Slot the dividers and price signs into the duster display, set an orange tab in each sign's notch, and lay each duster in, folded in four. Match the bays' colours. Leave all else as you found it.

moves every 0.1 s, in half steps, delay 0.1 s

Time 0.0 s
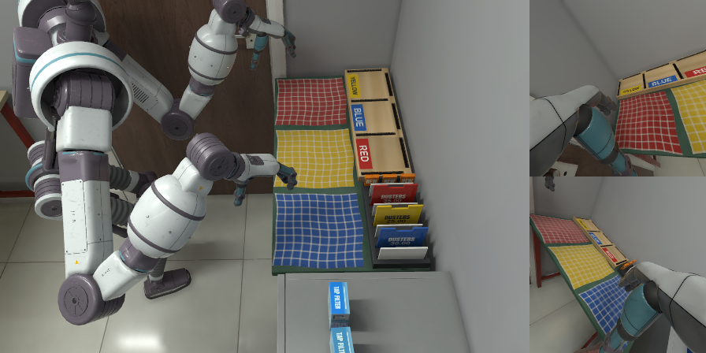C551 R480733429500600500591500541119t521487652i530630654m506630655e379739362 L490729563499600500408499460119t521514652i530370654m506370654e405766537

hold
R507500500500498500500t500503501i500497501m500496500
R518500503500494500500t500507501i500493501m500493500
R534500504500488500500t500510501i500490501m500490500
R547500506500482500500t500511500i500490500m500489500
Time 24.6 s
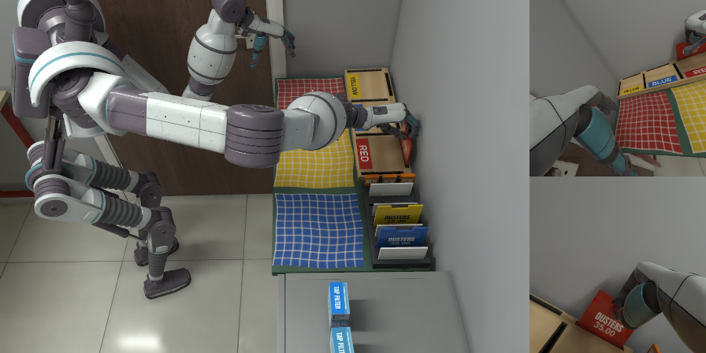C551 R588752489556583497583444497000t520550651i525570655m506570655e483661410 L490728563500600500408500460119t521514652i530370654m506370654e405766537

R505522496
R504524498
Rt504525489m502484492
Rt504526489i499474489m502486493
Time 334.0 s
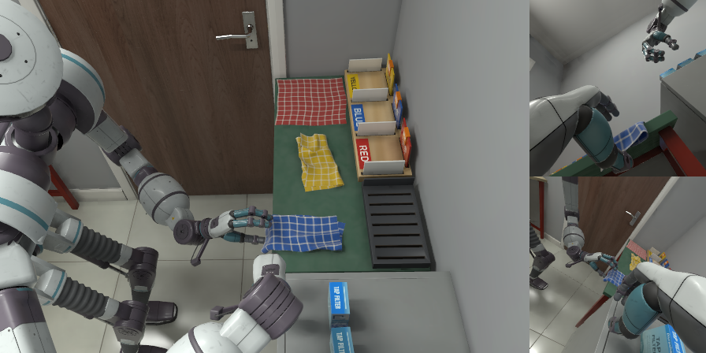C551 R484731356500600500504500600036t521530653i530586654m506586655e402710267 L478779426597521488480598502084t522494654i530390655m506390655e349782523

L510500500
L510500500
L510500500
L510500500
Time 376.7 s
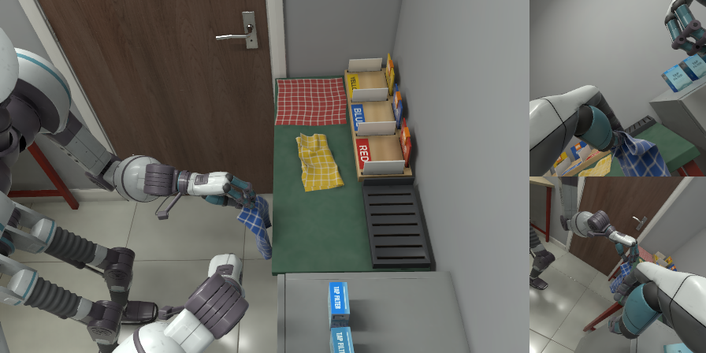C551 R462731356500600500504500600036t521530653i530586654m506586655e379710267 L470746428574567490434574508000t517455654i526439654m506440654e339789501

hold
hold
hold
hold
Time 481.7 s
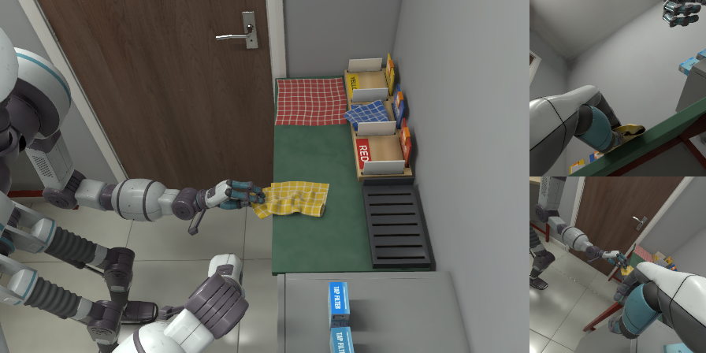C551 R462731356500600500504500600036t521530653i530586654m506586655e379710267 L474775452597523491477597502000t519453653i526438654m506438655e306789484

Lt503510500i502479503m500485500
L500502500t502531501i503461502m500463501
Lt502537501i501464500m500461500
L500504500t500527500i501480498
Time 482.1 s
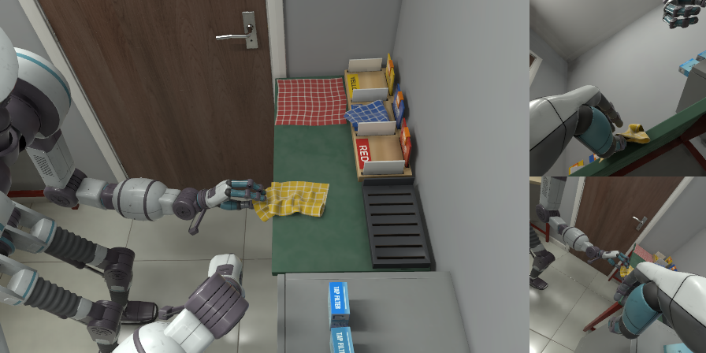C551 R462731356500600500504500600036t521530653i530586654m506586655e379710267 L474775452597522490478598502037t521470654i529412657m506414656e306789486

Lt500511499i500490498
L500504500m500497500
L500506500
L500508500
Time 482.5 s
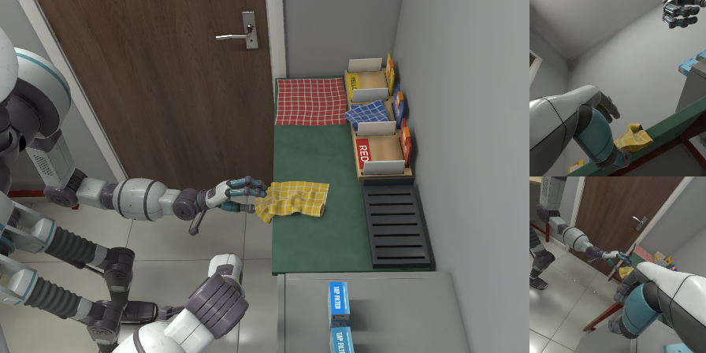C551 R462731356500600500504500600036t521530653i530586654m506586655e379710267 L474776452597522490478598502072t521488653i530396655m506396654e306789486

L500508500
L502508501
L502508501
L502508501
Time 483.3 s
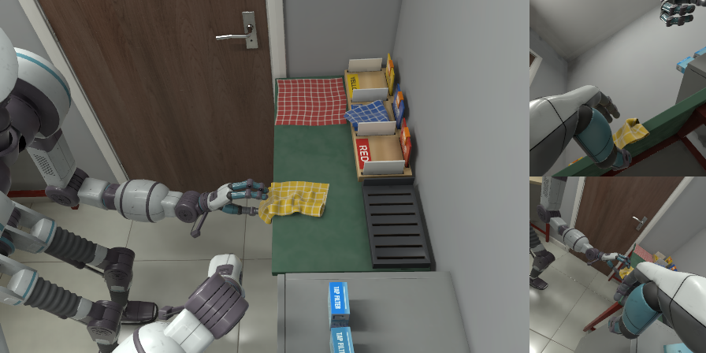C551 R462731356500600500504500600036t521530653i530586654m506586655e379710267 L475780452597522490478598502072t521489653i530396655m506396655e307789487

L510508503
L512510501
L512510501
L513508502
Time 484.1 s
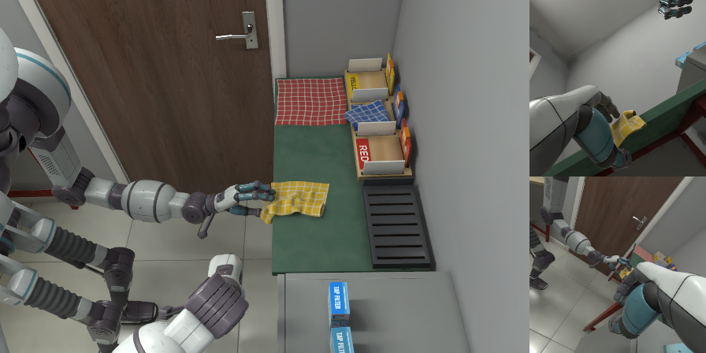C551 R462731356500600500504500600036t521530653i530586654m506586655e379710267 L480783453597522490478598502072t521489653i530396655m506396655e312790488

L508504499
L507506500
hold
hold
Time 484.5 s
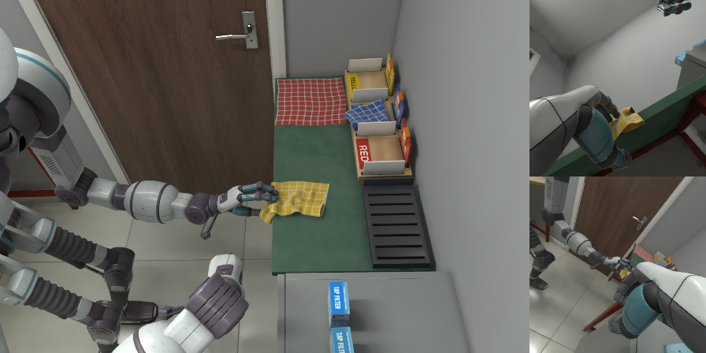C551 R462731356500600500504500600036t521530653i530586654m506586655e379710267 L482784453597522490478598502072t521489653i530396655m506396655e315790488

L500500500
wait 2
L500502500
hold
L500502500
L500502500
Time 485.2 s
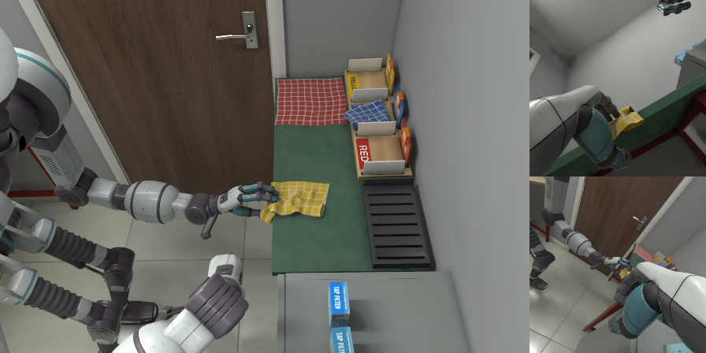C551 R462731356500600500504500600036t521530653i530586654m506586655e379710267 L482785453597522490478598502072t521489653i530396655m506396655e315790488

L500502500
L500502500
L500504500
hold
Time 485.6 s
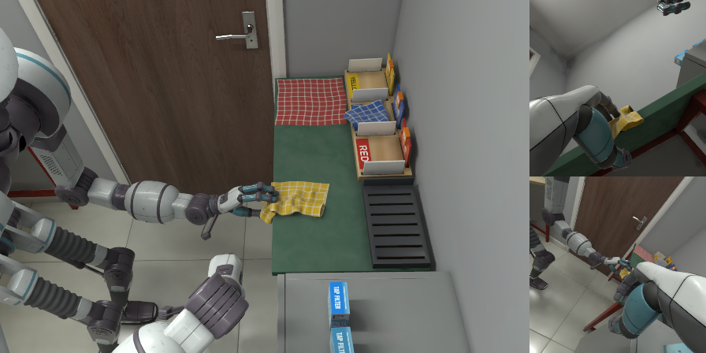C551 R462731356500600500504500600036t521530653i530586654m506586655e379710267 L482785453597522490478598502072t521489653i530395655m506396655e315790488

L500502500
hold
hold
Li500501500
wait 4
L500502500
L500504500
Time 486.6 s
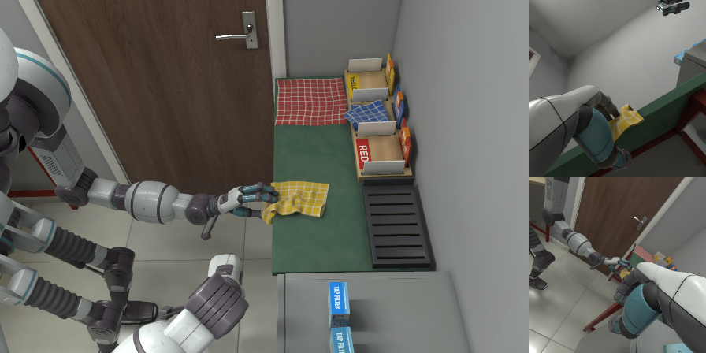C551 R462731356500600500504500600036t521530653i530586654m506586655e379710267 L482786453597522490478598502072t521489653i530396655m506396655e315790488

Li500501499
L501502498
L501504498
L500504500i500501500
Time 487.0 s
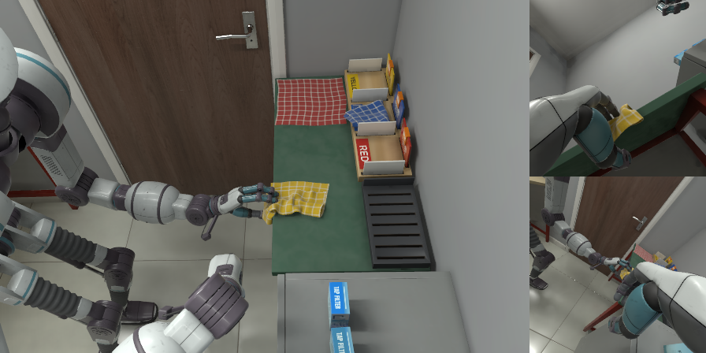C551 R462731356500600500504500600036t521530653i530586654m506586655e379710267 L482786453597522490478598502072t521489653i530395654m506396655e315790488

hold
Li500502501
L500502500
Li500503501
hold
L503502500
Li501504500
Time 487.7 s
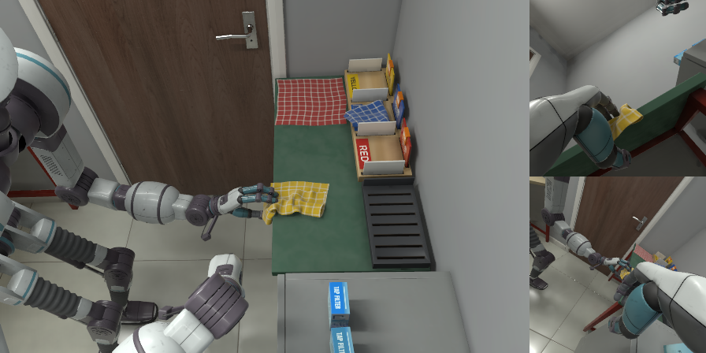C551 R462731356500600500504500600036t521530653i530586654m506586655e379710267 L482786453597522490479598502073t521489653i530395655m506396655e315790488

hold
L500502500
hold
Li500504499
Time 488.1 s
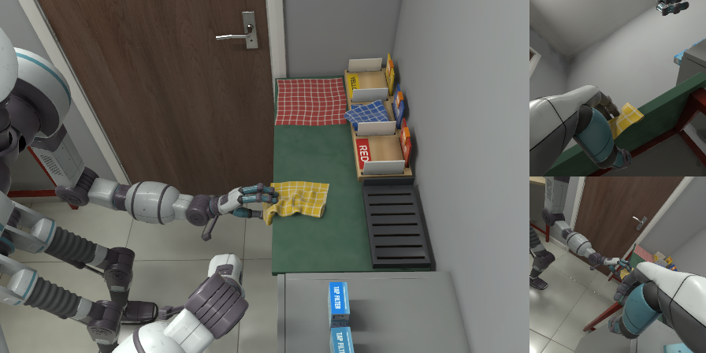C551 R462731356500600500504500600036t521530653i530586654m506586655e379710267 L482786453597521490479598502073t521489653i530395655m506396655e315790488

L506502499i500505499
L508502499
L510502500
L510504500i500505500
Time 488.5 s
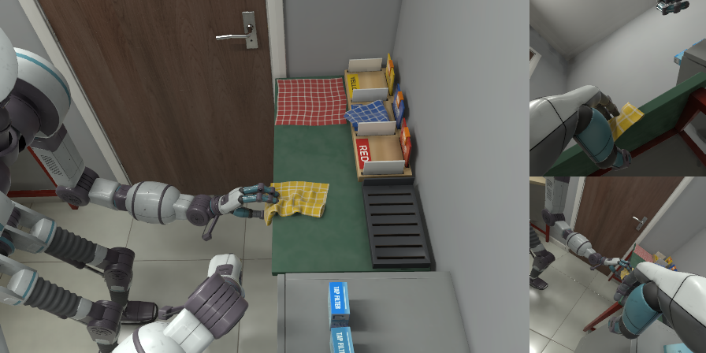C551 R462731356500600500504500600036t521530653i530586654m506586655e379710267 L483786453597521490479598502073t521489653i530395654m506396655e316790488

L510502500
L510502500
L508502499
L508502499i500502501
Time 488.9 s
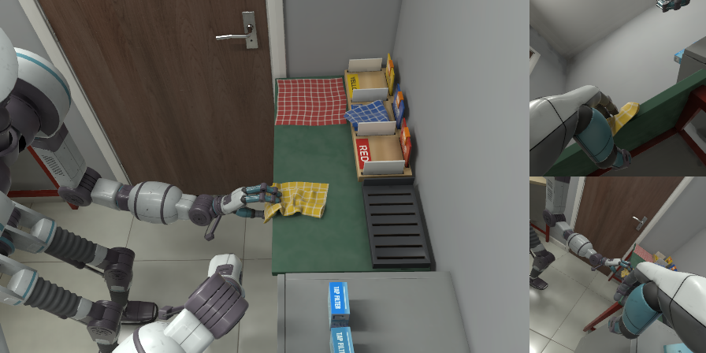C551 R462731357500600500504500600036t521530653i530586654m506586655e379710267 L485787453597521490479598502071t521489653i530397654m506396655e318791488

L510502500
L510502500
hold
Li500501500
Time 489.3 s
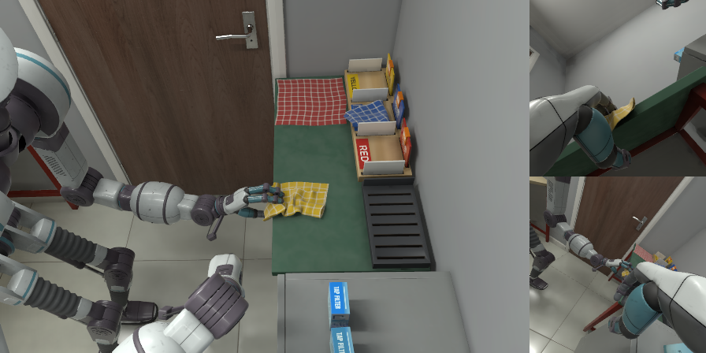C551 R462731356500600500504500600036t521530653i530586654m506586655e379710267 L487787453597522490478598502071t521489653i530398655m506396655e320791487

hold
Li499500500
hold
Li500499500
hold
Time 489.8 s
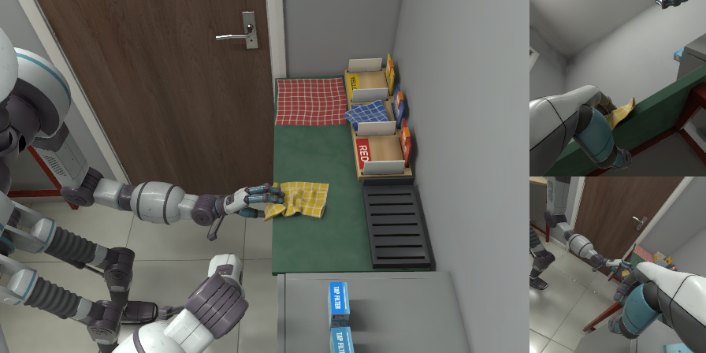C551 R462731356500600500504500600036t521530653i530586654m506586655e379710267 L487787453597522490478598502071t521489653i529397655m506396655e320791487

Li501499499
hold
Li500499500
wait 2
L500498500
L500496500
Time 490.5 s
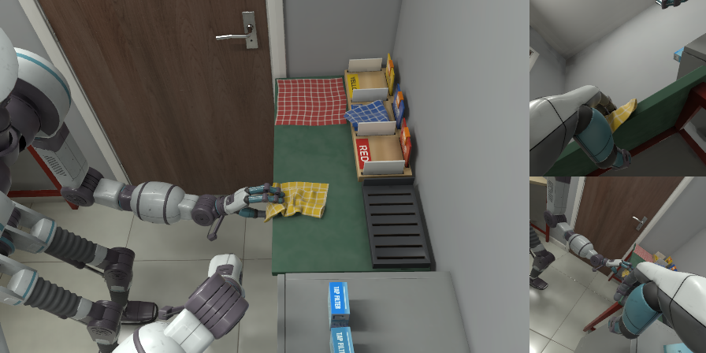C551 R462731356500600500504500600036t521530653i530586654m506586655e379710267 L487787453597522490478598502072t521489653i530396655m506396655e320791487

L500492500
L500488500
L498486499
L498484499502498501500
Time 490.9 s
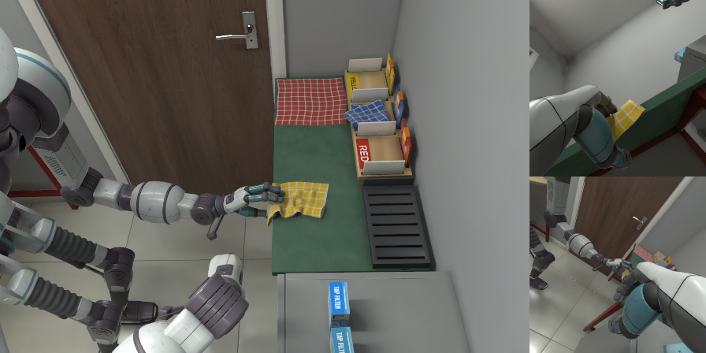C551 R462731356500600500504500600036t521530653i530586654m506586655e379710267 L487785453597522490478598502072t521489653i530396655m506396655e320791487

L497484498
L495486497
L492488497
L491488499
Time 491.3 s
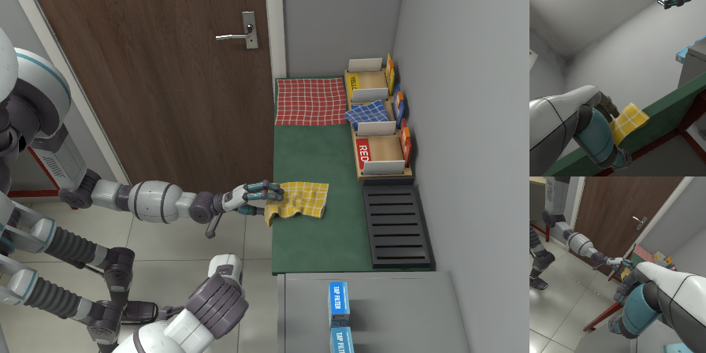C551 R462731356500600500504500600036t521530653i530586654m506586655e379710267 L486782453597522491478597503072t521489653i530396655m506396655e318791485

L488492496
L486494495
L486494495
L489494495
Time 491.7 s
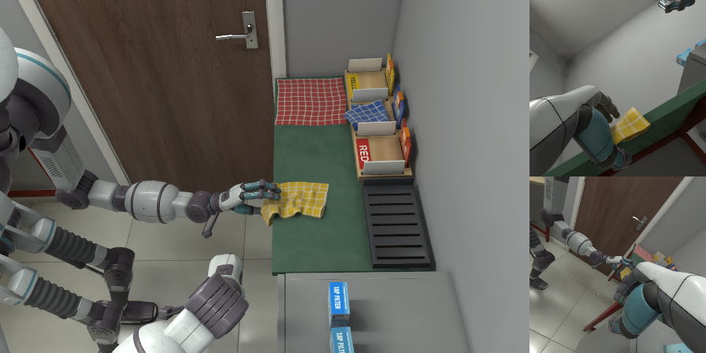C551 R462731356500600500504500600036t521530653i530586654m506586655e379710267 L484780452597522491478597503072t521489653i530396655m506396655e316791485

L492496497
L494498498
hold
hold
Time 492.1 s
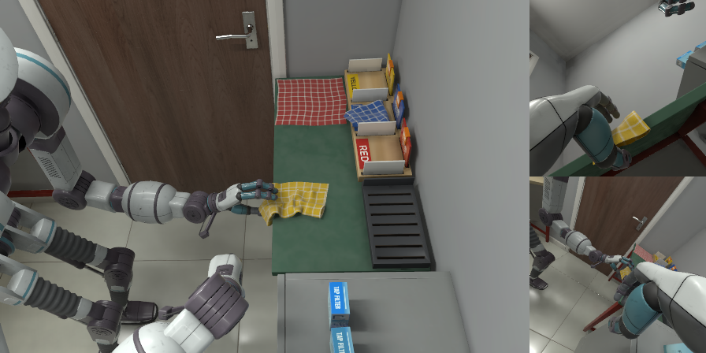C551 R462731356500600500504500600036t521530653i530586654m506586655e379710267 L482779451597522491478597503072t521489653i530396655m506396655e314790484

hold
L504502501499500502500t500497500i500503500m500503500
L507502500t500493500i500506500m500507500
L508502499t500490500i500509500m500510500
L507502500t500489500i500510500m500511500
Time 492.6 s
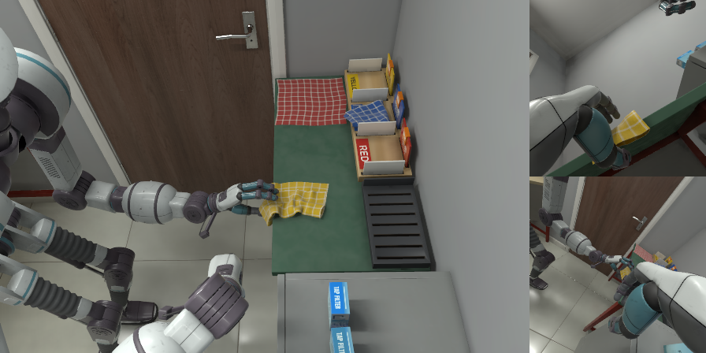C551 R462731356500600500504500600036t521530653i530586654m506586655e379710267 L483779451597523491477597502067t521486653i530399655m506399655e314790484

L506502499t500490500i500511500m500511500
Lt500491500i500511500m500511500
L500500500t500491500i500511500m500511500
L497498500t500502500i500506500m500505500
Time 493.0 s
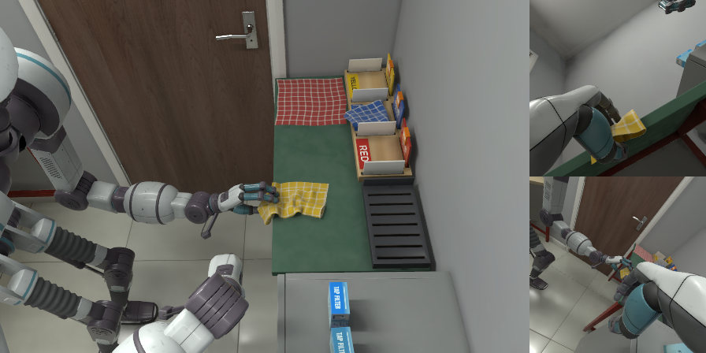C551 R462731356500600500504500600036t521530653i530586654m506586655e379710267 L484780451597523491477597502041t521474653i530412655m506413655e315791483

L492494501i500506500m500505500
L489494502t501490498i500506499m500503499
L487496501t502479496i500511497m500505498
L488496499t502473494i500514495m500507497
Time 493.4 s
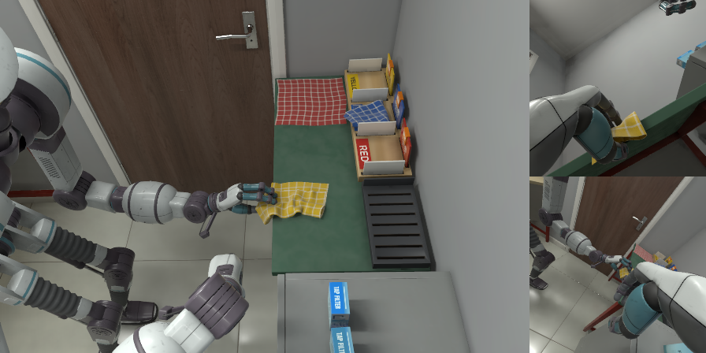C551 R462731356500600500504500600036t521530653i530586654m506586655e379710267 L482779451597523491477597502032t521473653i530421655m506420655e314790484

L490494500t501480495i500511496m500507498
L493494500i500507498m500506499
L494492501t500496499i500504499
L497490500t499500500i500503500m500501500
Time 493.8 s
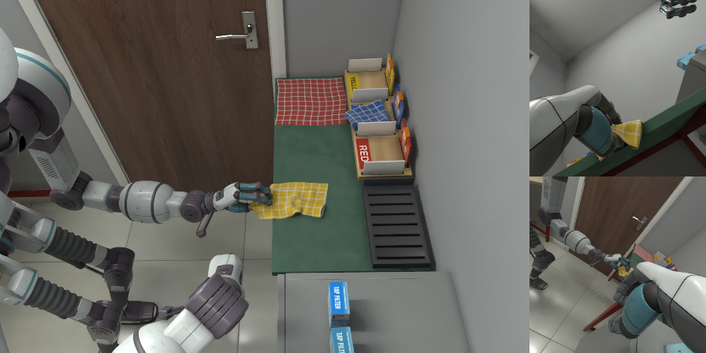C551 R462731356500600500504500600036t521530653i530586654m506586655e379710267 L480778451597523491477597502002t523452649i530430652m506428652e312790483

L499490502t499502501i500501501m500500501
L500490500t499504502i500500501
L498492499t499504502i500499501m500500501
L498494499t499504502
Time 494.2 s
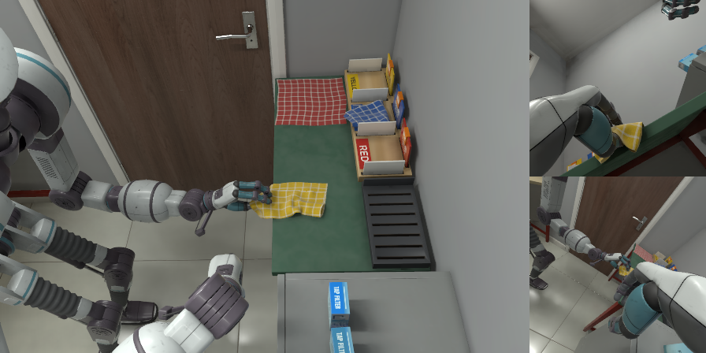C551 R462731356500600500504500600036t521530653i530586654m506586655e379710267 L480776451597523491477597502004t522454651i530431653m506428653e311790483

L499496502i500499501m500501501
L500494500t500503501i500494501m500495501
L500496500t500505501i500491501m500492501
hold
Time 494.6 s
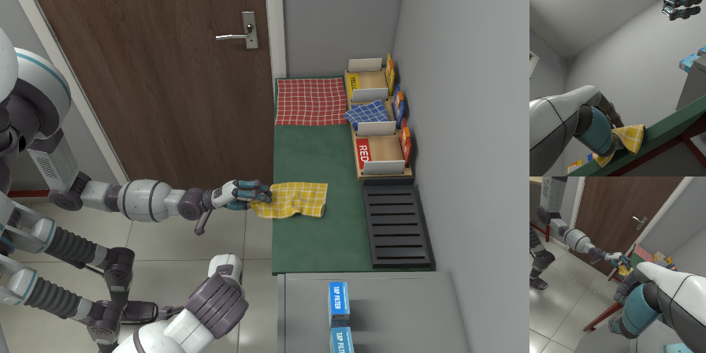C551 R462731356500600500504500600036t521530653i530586654m506586655e379710267 L480775451597523491477597502010t521459653i530428654m506428654e311790483

hold
Li500499500m500499500
R500500503t500497500i500503500m500503500
R506502512500502500500t500494500i500506500m500506500
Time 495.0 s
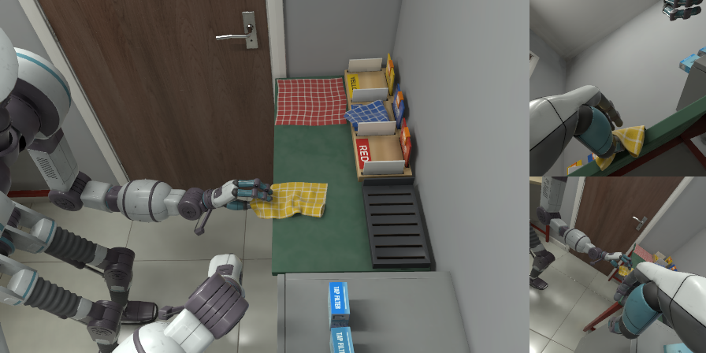C551 R462731357500600500504500600036t521530653i530586654m506586655e379710267 L480775451597523491477597502022t521463653i530421655m506421655e311790483

R514504522500504500500
R522504535500508500500
R528504544500510500500
R533506553500512500500
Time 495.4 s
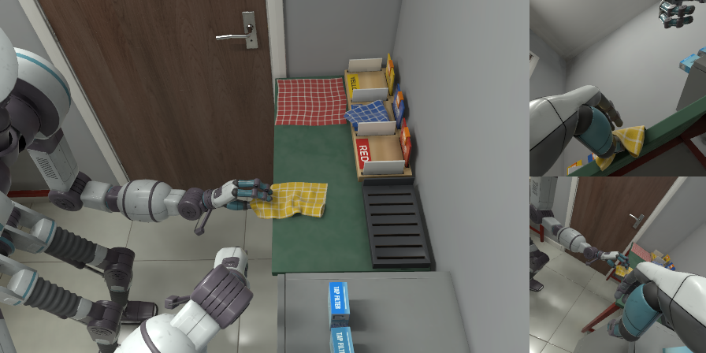C551 R465732362500600500508500600047t521524653i530592654m506592655e383712270 L480775451597523491477597502022t521463653i530421655m506421655e311790483

R536510560500514500500
R536510563501514498500
R536506563500512497500
R536508563500512497500
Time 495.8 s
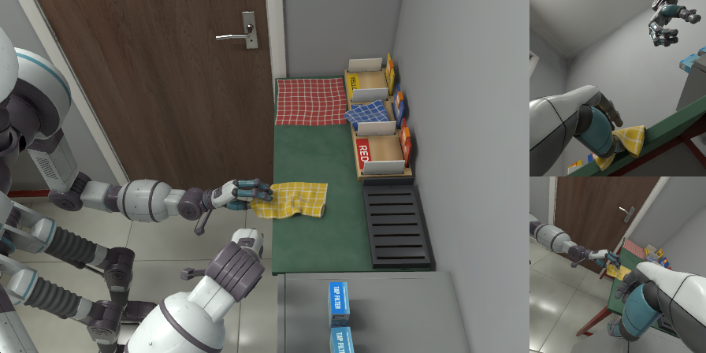C551 R473734375499600500518500598047t521524653i530592654m506592655e392716278 L480775451597523491477597502022t521463653i530421655m506421655e311790483

R536508563501514498500
R535510561501514498500e539508538
R532510562501512498500
R528514564501512498500
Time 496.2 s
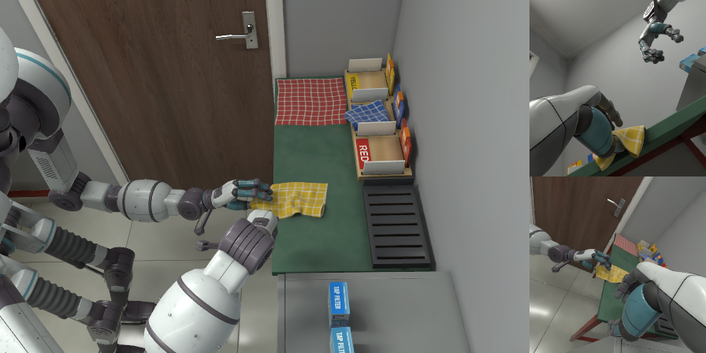C551 R480736388500600500527500596047t521524653i530592654m506592655e402719287 L480775451597523491477597502022t521463653i530421655m506421655e311790483

R527516566501510498500
R524516566500510497500
R523518565498510499500
R521520567500508500500
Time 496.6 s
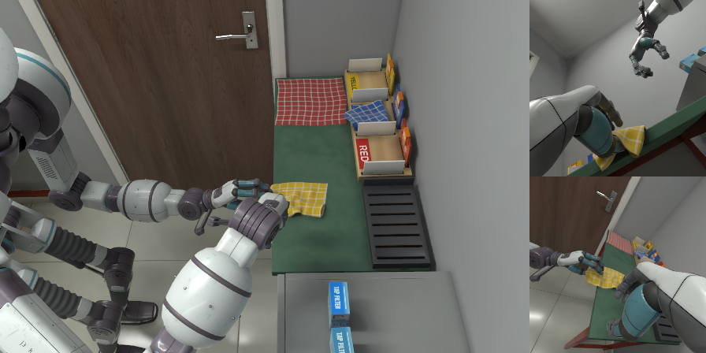C551 R486739403500600500534500594047t521524653i530592654m506592655e410722296 L480775451597523491477597502022t521463653i530421655m506421655e311790483

R521520567501508498500
R521520567501508498500
R520518565501508498500
R519520567500508497500e526506546
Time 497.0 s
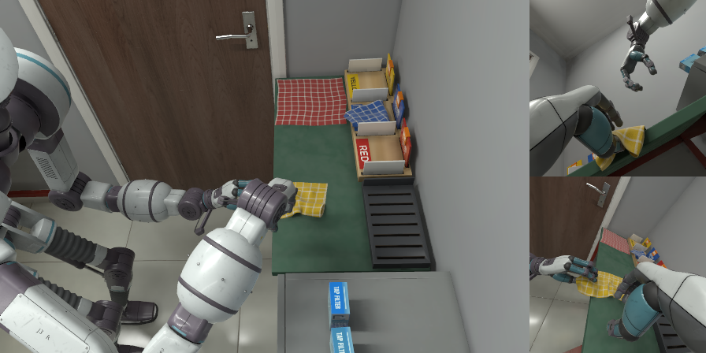C551 R491744417499600500540501592047t521524653i530592654m506592655e416725307 L480775451597523491477597502022t521463653i530421655m506421655e311790483

R521520567500510497500
R521518567501510498500
R520520565501508498500
R518526562501508498500
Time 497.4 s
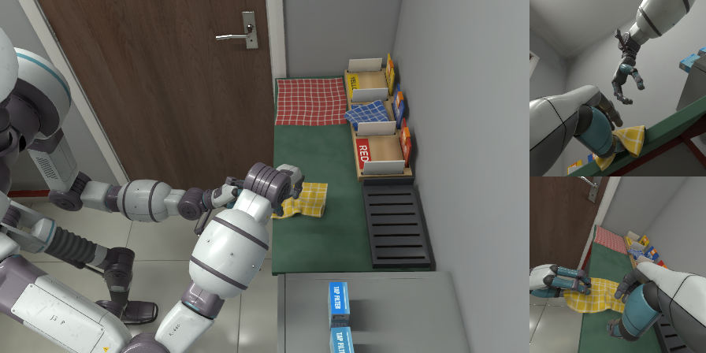C551 R495748431499600500546500589047t521524653i530592654m506592655e422726318 L480775451597523491477597502022t521463653i530421655m506421655e311790483

R517532556501508498500
R514540549501506498500
R512546543501506498500
R507550532500506497500
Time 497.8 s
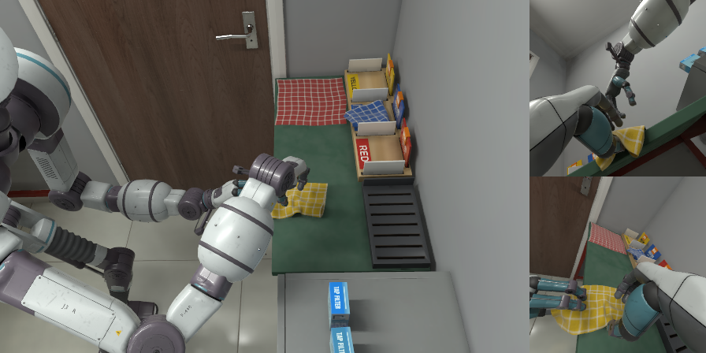C551 R498755443499600500551500586047t521524653i530592654m506592655e425729329 L480775451597523491477597502022t521463653i530421655m506421655e311790483

R504546522
R501536516500502500500
R500524510500502500500
R502512504
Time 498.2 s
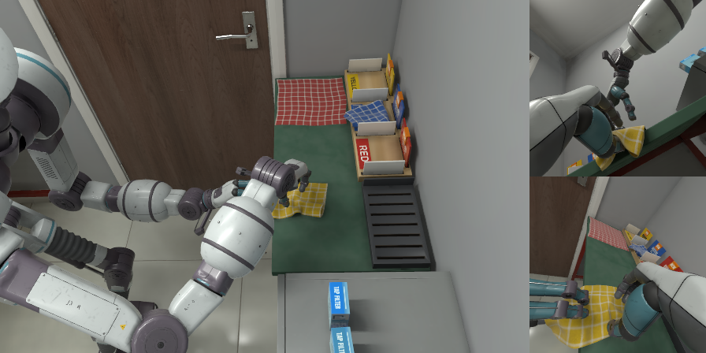C551 R499764448499600500553501585047t521524653i530592654m506592655e425734334 L480775451597523491477597502022t521463653i530421655m506421655e311790483

hold
hold
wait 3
R498498499
hold
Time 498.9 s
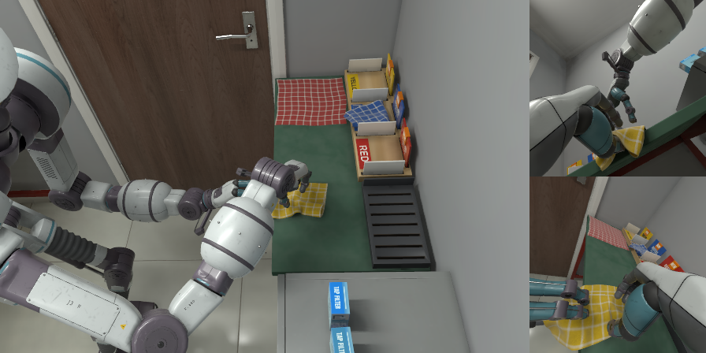C551 R499765448500600500553500585047t521524653i530592654m506592655e424734334 L480775451597523491477597502022t521463653i530421655m506421655e311790483

hold
hold
R500504500
R499506502
R499508502
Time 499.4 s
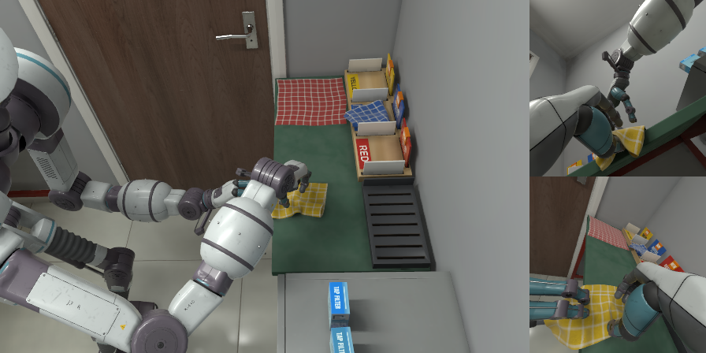C551 R499765448500600500553500585047t521524653i530592654m506592655e424735334 L480775451597523491477597502022t521463653i530421655m506421655e311790483

R498510503503500500500
R498514503
R496518502
R495518504501500498500
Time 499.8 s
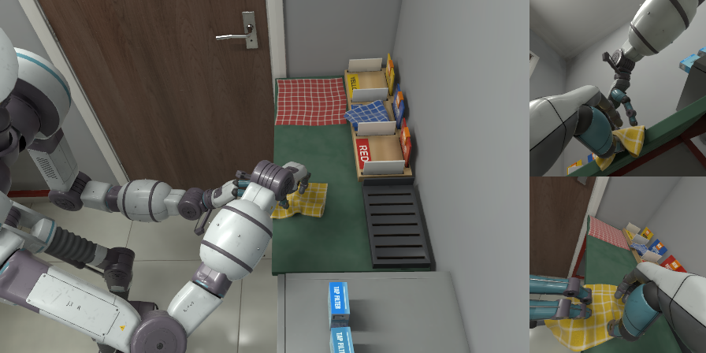C551 R499768449500600501553499585047t521524653i530592654m506592655e423736334 L480775451597523491477597502022t521463653i530421655m506421655e311790483

R497516505e495504497
R498514503503500500500
R499512502
R499510502
